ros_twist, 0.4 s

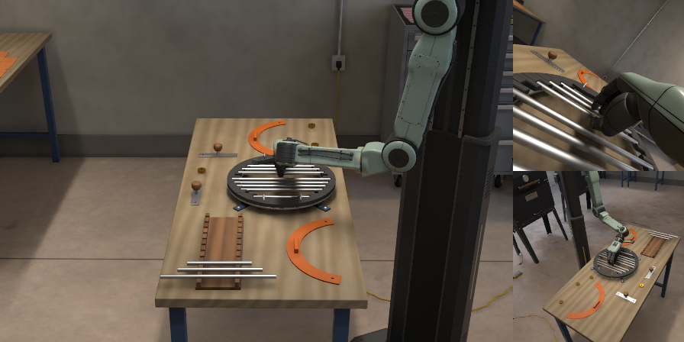R 26 -515 51, -34 -25 -91, -75 -51 42, 16, tips 20 40 148, 31 75 150, 7 75 149, -13 52 68. Base. Camera 1795 726 1140, -71 -54 -45, -60 80 0

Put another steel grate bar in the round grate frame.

twist: {linear: {x: 0.104, y: 0.004, z: 0.154}, angular: {x: 0.07, y: -0.10, z: 0.00}}
gripper: {position: 0.015}
thumb: {thumb_x: 0.000, thumb_y: 0.000, thumb_z: 0.000}
index: {index_x: 0.000, index_y: -0.006, index_z: -0.003}
middle: {middle_x: 0.003, middle_y: -0.005, middle_z: 0.001}
ring: {ring_x: 0.000, ring_y: -0.009, ring_z: 0.022}
cmd_vel: {linear: {x: 0.000, y: 0.000}, angular: {z: 0.000}}
